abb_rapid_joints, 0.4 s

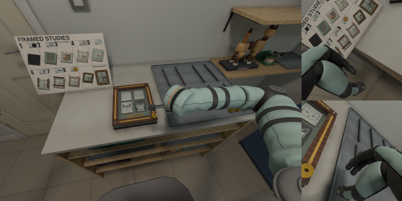R joints 65 56 -60 135 92 -135 154, 422 -163 92, 0 1 -100, 93 -37 0, 33, tips 13 17 104, 20 62 105, 5 62 105. L joints 22 122 -31 112 129 -34 1, 436 443 177, 0 0 -100, -97 25 0, 11, tips 13 -23 104, 13 -56 105, 6 -36 62. Torso joints 241. Base. Head -12 42. Camera 140 -15 513, 63 -15 -76, -20 -98 3
T_ROB_R: MoveAbsJ [64.9,56.4,-60.1,135.3,92.3,-135.2,154.5], vmax, fine, tool0;
T_ROB_R: g_MoveTo 32.7;
T_ROB_R: Set_thumb [12.6,16.6,104.4];
T_ROB_R: Set_index [20.3,62.0,104.9];
T_ROB_R: Set_middle [5.4,61.8,105.2];
T_ROB_L: MoveAbsJ [22.4,121.9,-31.2,112.2,129.4,-34.2,1.4], vmax, fine, tool0;
T_ROB_L: g_MoveTo 10.5;
T_ROB_L: Set_thumb [12.6,-23.0,104.3];
T_ROB_L: Set_index [12.6,-55.9,105.0];
T_ROB_L: Set_middle [5.7,-36.4,62.1];
Set_torso [241.2];
Set_base [0.0,0.0,0.0];
Set_head [-11.5,42.5];

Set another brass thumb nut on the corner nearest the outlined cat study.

T_ROB_R: MoveAbsJ [50.7,74.7,-48.3,138.4,83.2,-118.4,137.6], vmax, fine, tool0;
T_ROB_R: g_MoveTo 33.0;
T_ROB_R: Set_thumb [12.9,15.9,104.2];
T_ROB_R: Set_index [20.3,62.3,105.2];
T_ROB_R: Set_middle [5.3,61.8,105.1];
T_ROB_L: MoveAbsJ [22.2,121.6,-31.0,112.0,129.1,-34.3,1.6], vmax, fine, tool0;
T_ROB_L: g_MoveTo 10.3;
T_ROB_L: Set_thumb [12.7,-23.3,103.9];
T_ROB_L: Set_middle [5.7,-36.4,62.2];
Set_torso [242.0];
Set_base [0.0,-0.1,0.0];
